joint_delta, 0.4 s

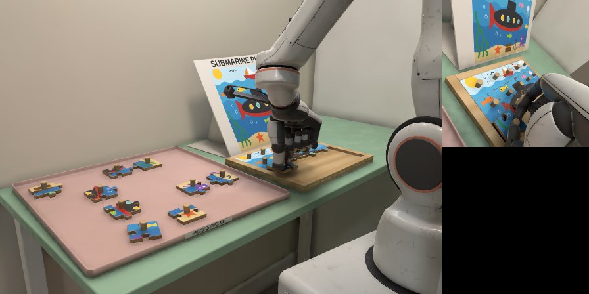R joints 0 0 137 -74 44 98, 498 -114 28, 3 -3 -100, 50 -87 4, 0, tips 25 51 154, 26 80 156, 9 64 89, -15 61 79, -31 59 72. Torso joints 372. Base. Camera -204 538 374, 80 -53 -30, -55 -83 -1

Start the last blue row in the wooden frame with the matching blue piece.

R500509504484490524501t501505498i501495498m500500500r500500500l501500500
